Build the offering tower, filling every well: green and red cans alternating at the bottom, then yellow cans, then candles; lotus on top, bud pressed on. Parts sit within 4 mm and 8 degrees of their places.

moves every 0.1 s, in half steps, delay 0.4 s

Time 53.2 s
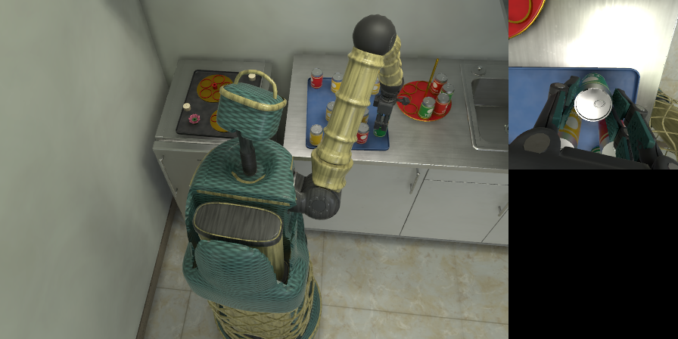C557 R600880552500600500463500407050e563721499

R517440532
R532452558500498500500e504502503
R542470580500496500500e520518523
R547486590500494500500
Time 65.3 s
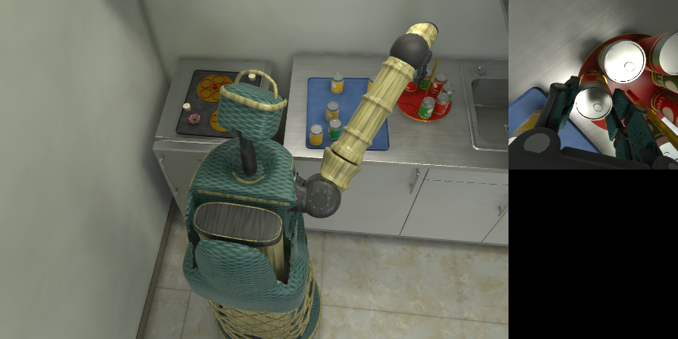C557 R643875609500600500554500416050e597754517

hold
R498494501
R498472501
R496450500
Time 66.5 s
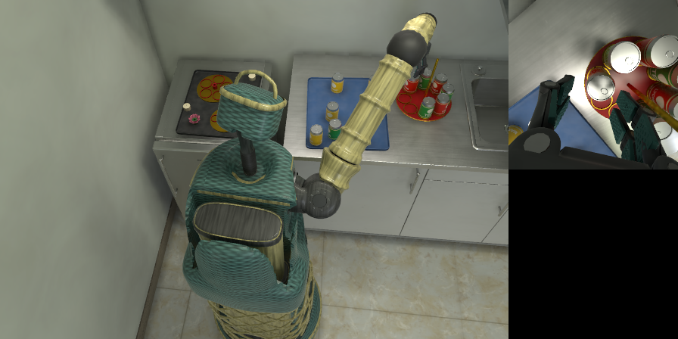C557 R637864610500600501555500417065e592748515

R412504436499490503500
R413504434498488501500
R413502434498488501500
R413502434498488501500
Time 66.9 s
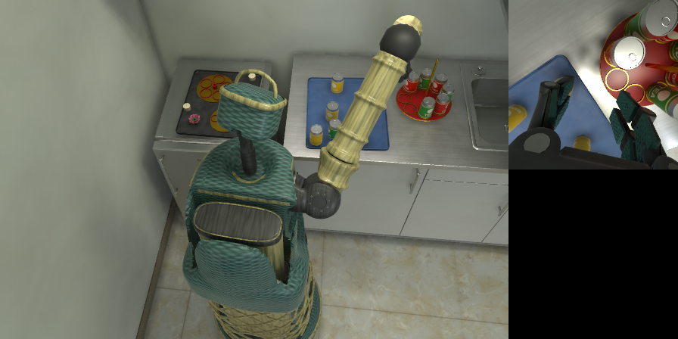C557 R619864603501600500561500421065e585738510

R413502434498490501500e468464463
R413504434498490501500
R416504434500488500500
R415504433500488500500
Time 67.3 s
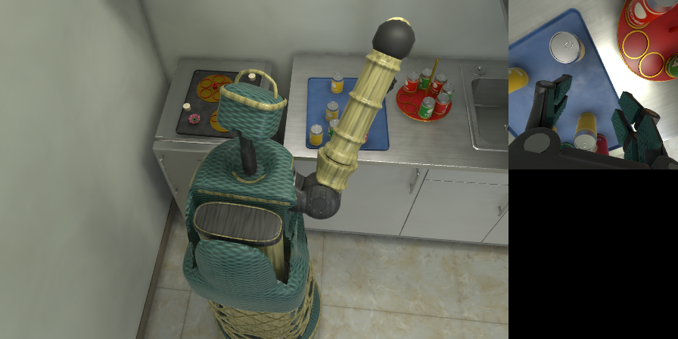C557 R600866589500600501567500426071e577728502

R413502434499488503500
R414502435499490503500
R416504434498492501500
R417504436498492501500
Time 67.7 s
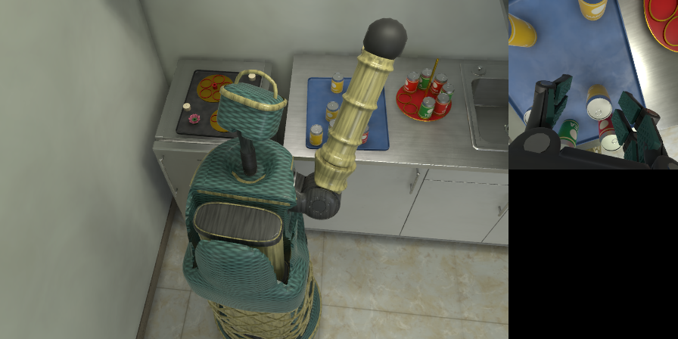C557 R582867574501600501573500432071e568720494

R427502447
R446502459e479488482
R471500477
hold
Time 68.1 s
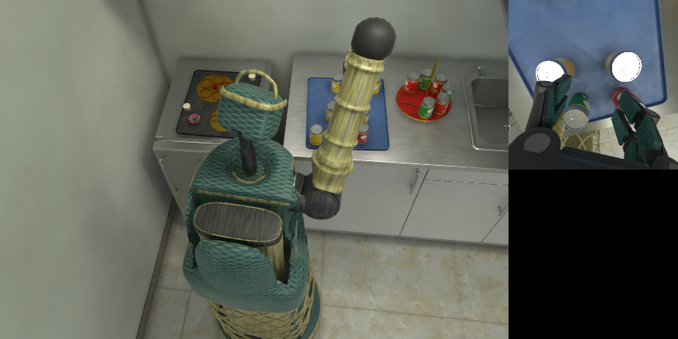C557 R566867562501600501578500437071e558713488

hold
hold
hold
hold
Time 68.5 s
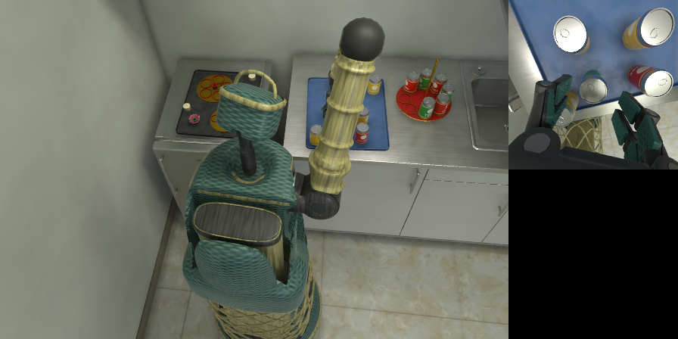C557 R552868551501600501579500439071e551710484

R500520500
R501538502
R501550502
R501548502
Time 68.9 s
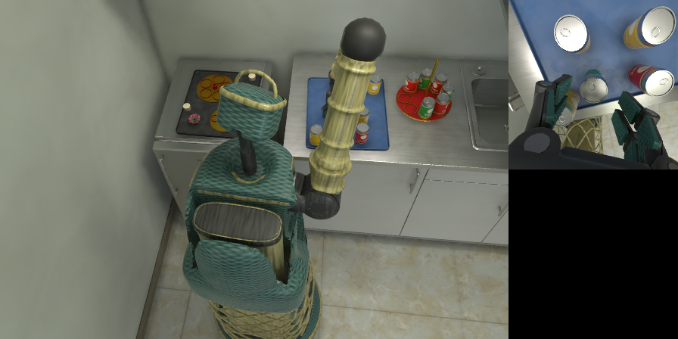C557 R552868551500600500579500439071e552710484

R501534497
R499518498500500500460
R499508498500500500460
R500506500500500500460
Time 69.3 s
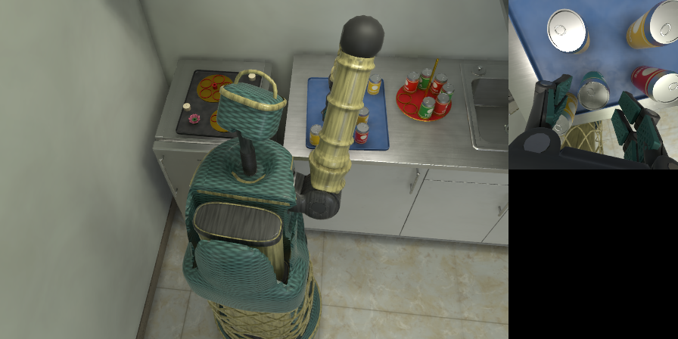C557 R552875551500600500579500439071e552713490

R500504500500500500460
R500504500500500500490
R500504500500500500490
R500504500500500500490
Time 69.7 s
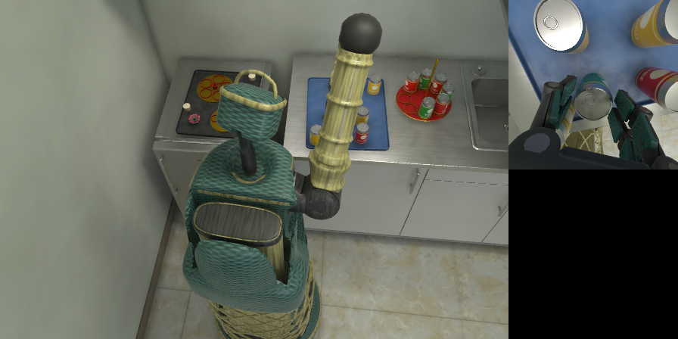C557 R552880551500600500579500439060e552715495

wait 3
R500480500
R500454500
R500424500
R502404499e506464412
R514406508e515472419
R533422518500498500500
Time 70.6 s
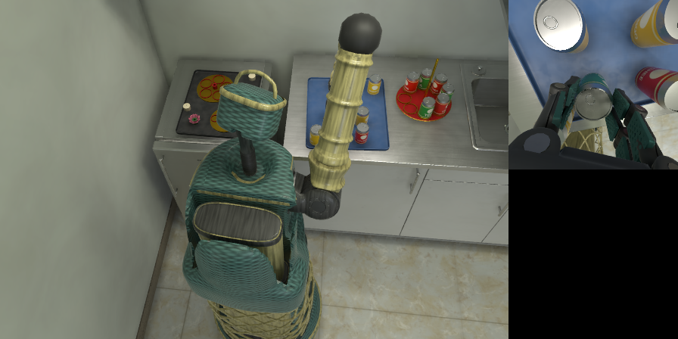C557 R552879551500600500579500439050e552715494

R557442533500494500500
R576458543500490500500
R588474548500488500500
R592488552499484498500
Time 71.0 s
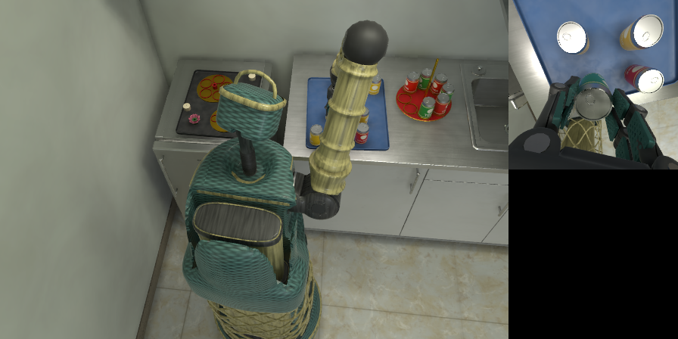C557 R553863551500600500579500439050e553708478

R592496552499484498500
R592500552502484499500e569536521
R594500551502482499500e571538520
R594500551502482499500e565540523
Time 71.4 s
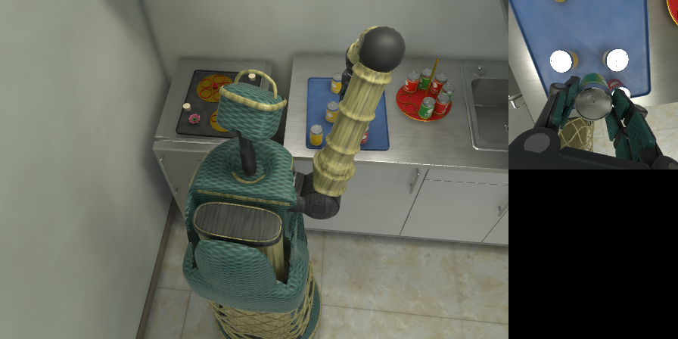C557 R569851560499600500583501445050e564710473

R592500552501484497500e561540524
R591500553501484497500e557544525
R592500552502484499500
R592504550502484499500
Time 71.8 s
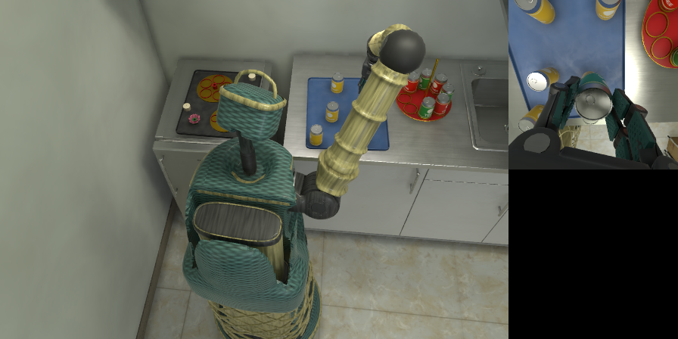C557 R589850571499600500590501456050e579717478

R592510550501484497500
R587520550501484497500
R574536544502488499500
R560552533502494499500
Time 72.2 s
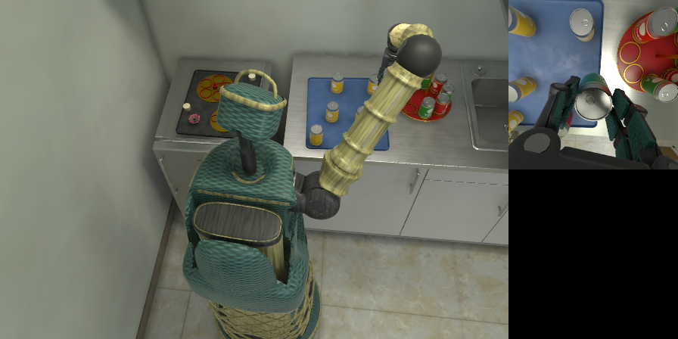C557 R607850581500600500594500466050e592727483

R537562521
R516568512e521538530
R503562505
R498550501
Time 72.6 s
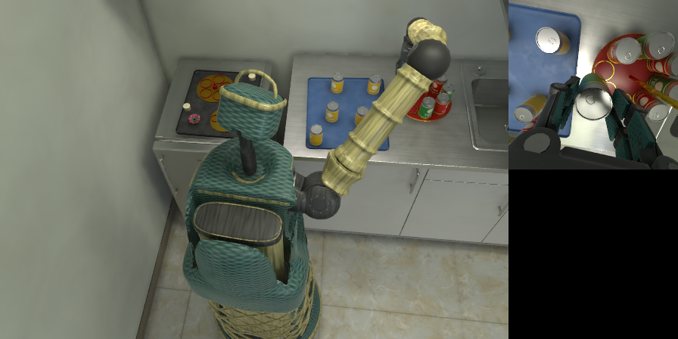C557 R627854591500600500597500477050e602738491

R497528499
hold
hold
hold
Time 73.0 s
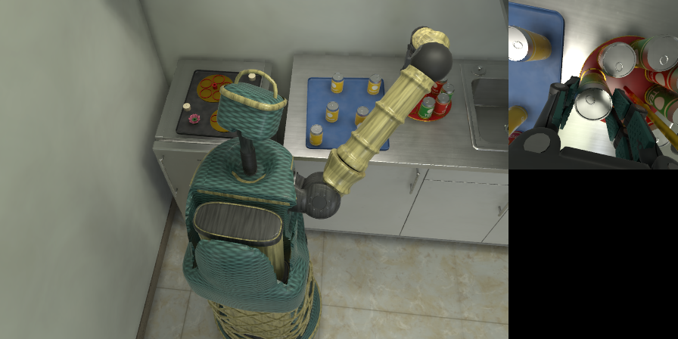C557 R634869596500600500598500479050e607747497

R497498499
hold
R497502499
R497508499
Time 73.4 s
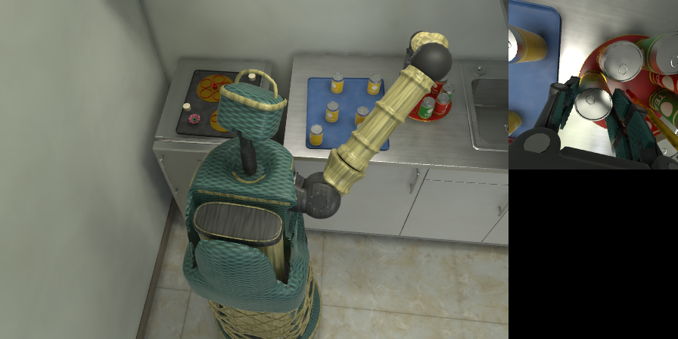C557 R634873595500600500598500478050e608748499

R497512499
R500512500
R500508500
hold
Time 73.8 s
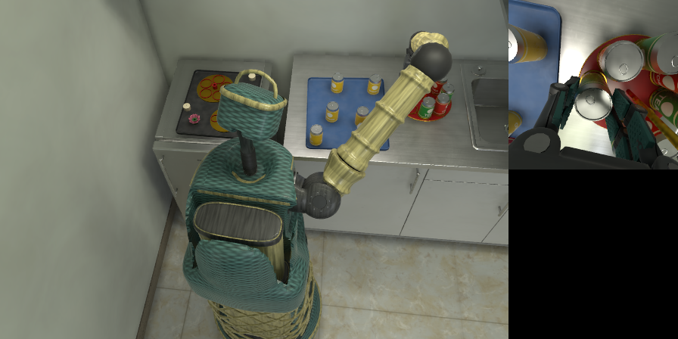C557 R634873595500600500598500478050e608748499

R497500499500500500515
hold
hold
hold
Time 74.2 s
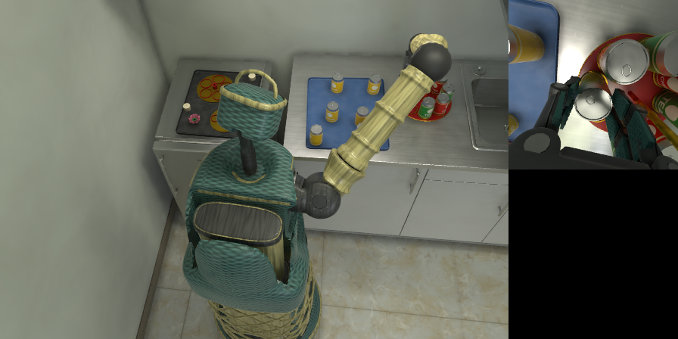C557 R634876595500600500598500478050e608750500

R500488500
R500468500
R497444499
R497424499
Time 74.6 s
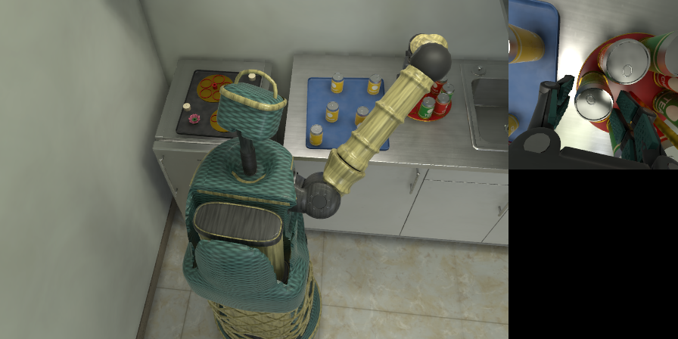C557 R634876595500600500598500478065e608750500

R497422499500500500506
R497436499e495480478
R500460500
R501484502
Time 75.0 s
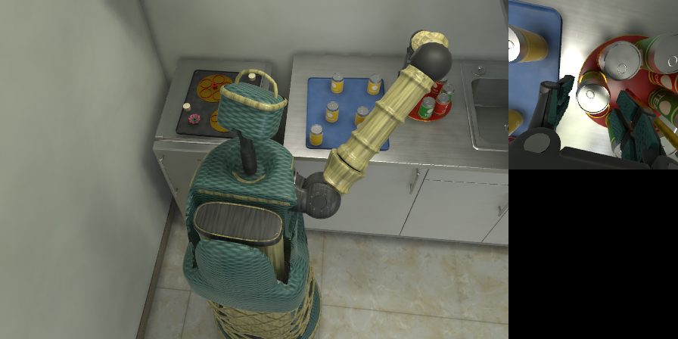C557 R634870595500600500598500478065e607747498

hold
hold
R497498499
R499498498
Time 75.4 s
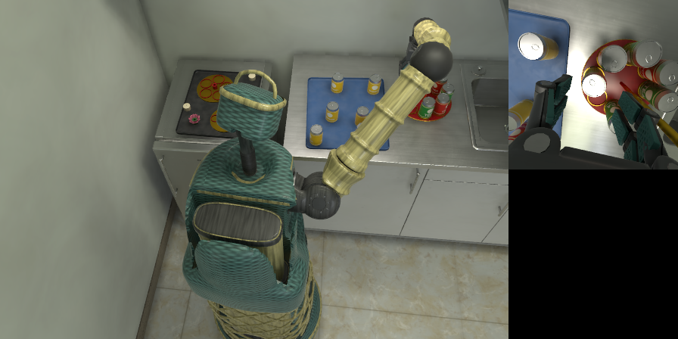C557 R634857595500600501598500478071e605742493

hold
hold
hold
R497498499
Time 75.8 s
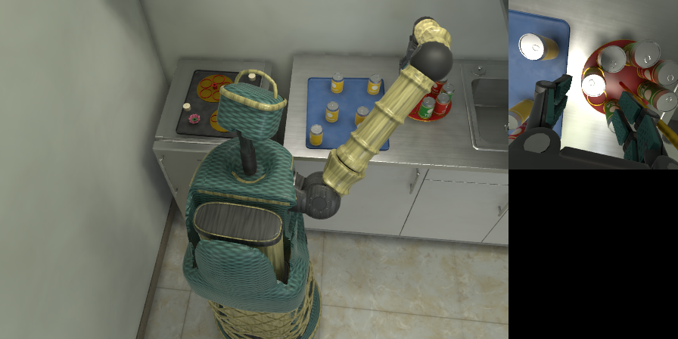C557 R634856595500600500598500478071e605742493

R491500496498498501500
R482506492496498502500e511506494
R472510486496498505500e520510487
R461512478495496507500e523510480
R451512472492494511500e529514475
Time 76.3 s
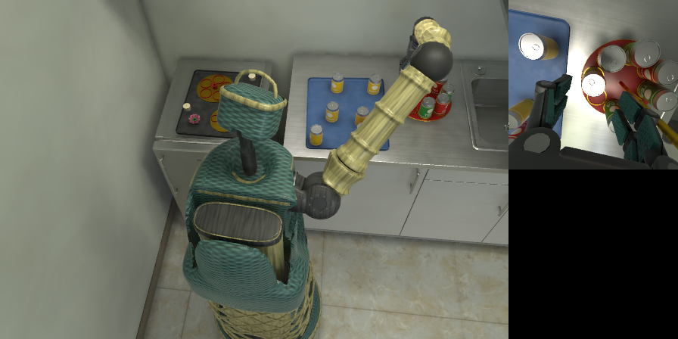C557 R634856595500600500598500479071e605742493

R439510468492492511500e536518471
R431508462491492512500e541522466
R425504459491490512500e545526462
R422498454491488512500e548530458
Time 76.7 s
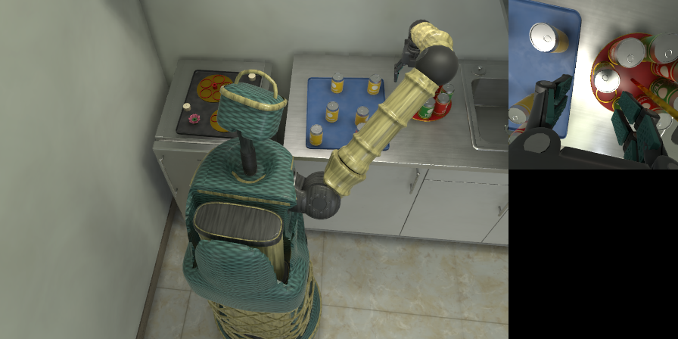C557 R627859592496600497598504481071e608743490

R423490451492486511500e550534454
R422484449494484510500e553538450
R424476446495484507500e552542449
R431470445497484504500e551544447
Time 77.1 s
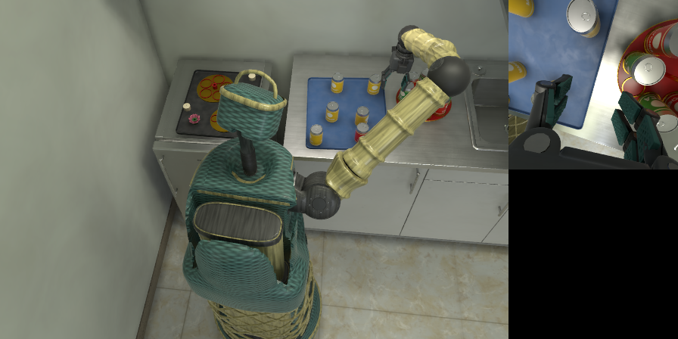C557 R612860583488599490599510488071e616748483

R437466443501484502500e550548445
R446462443503484501500e544548448
R453460444504484498500e543550449
R461460446504486495500e539550451
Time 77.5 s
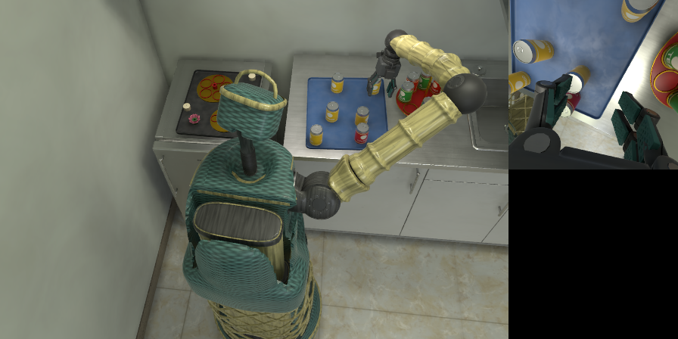C557 R596856572485598485599515499071e627755472

R469462448508490493500e534548454
R476462452510492492500e530546456
R480464456510492492500e526542460
R486470462510494492500e520538466
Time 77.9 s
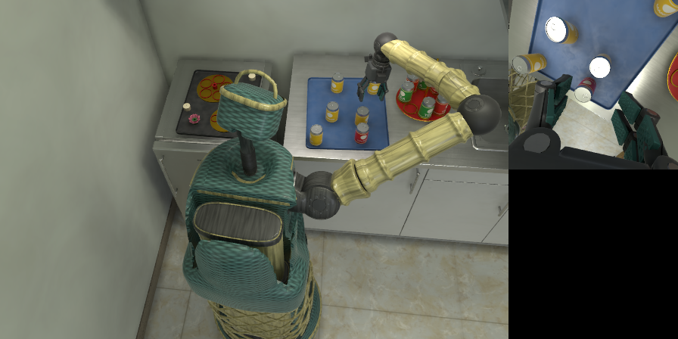C557 R585848560488598487598513511071e637765461

R492474468508496493500e517534472
R494478473506496494500e514528476
R496484480506498494500e511520483
R495488487e508514489
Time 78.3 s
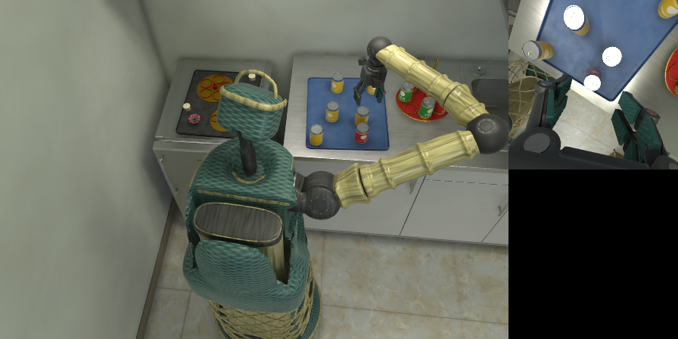C557 R581840550495600494598506518071e643775451

R498494492502500499500
R498498496
hold
hold
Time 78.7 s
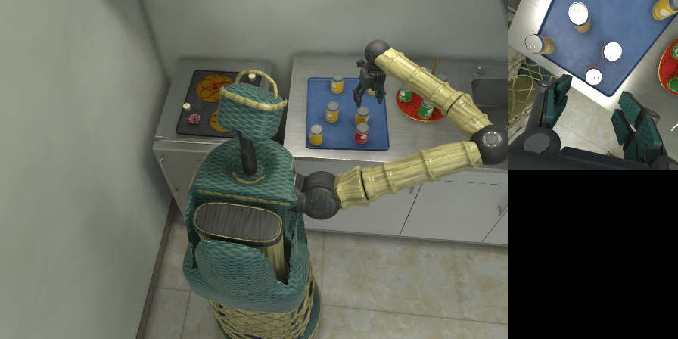C557 R580836545500600500598501520071e646781445

hold
R498522501
R498548501
R500572500499500498500
R500586500
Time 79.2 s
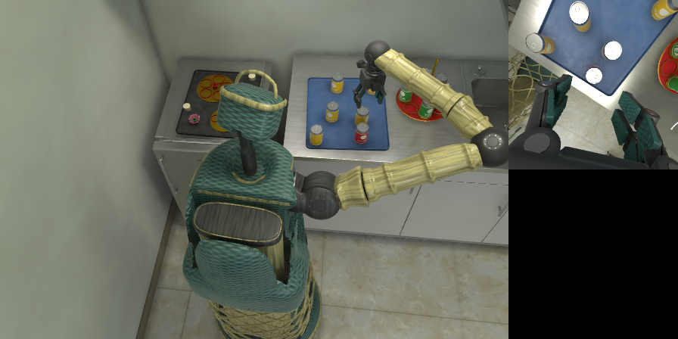C557 R580835544500600500598500520071e647782444

R499594498e510534510
R499594498e512536509
R500578500
R497556499502498499500
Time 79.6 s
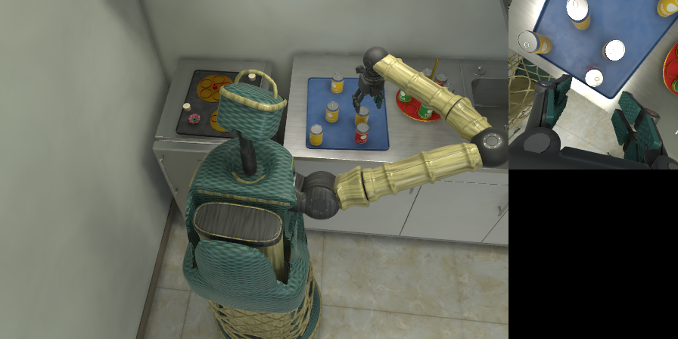C557 R580845544500600499598500520071e648784445

R497528499
R497508499
hold
hold
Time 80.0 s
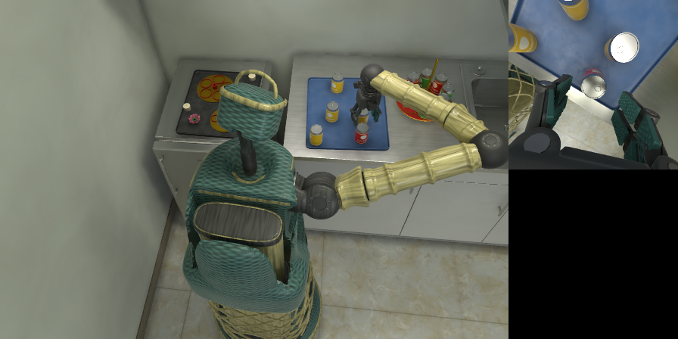C557 R580864544500600499598500520071e649790448

R501516502
R501536502
R501548502
R501548502
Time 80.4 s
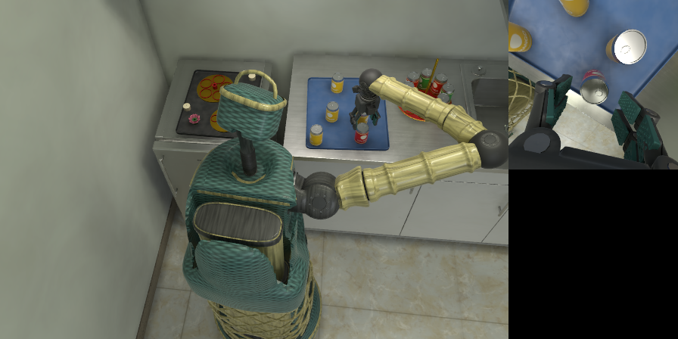C557 R580868544501600500598499521071e650791448

R500534500
R499518498500500500460e504514503
R497508499501500502460e504512498
R498506501501500502460e502506499
